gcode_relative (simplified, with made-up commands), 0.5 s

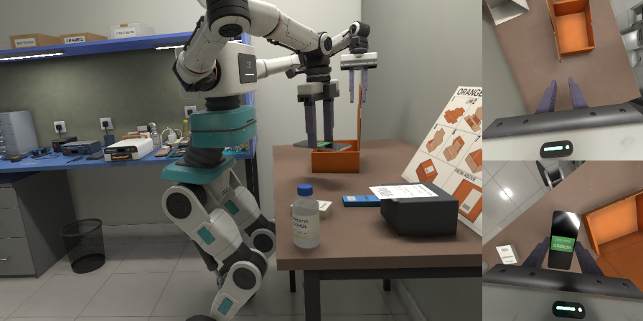R 403 -197 120, 1 2 -100, 50 87 2, 66. L 505 198 203, -2 -27 -96, -100 -1 2, 30. Base. Camera 492 -1135 303, -32 92 -23, 95 31 -8

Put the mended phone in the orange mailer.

T1 G91 G1 X6.4 Y113.3 Z-5.1 A1.0 B-0.7 C-34.4 S59.7
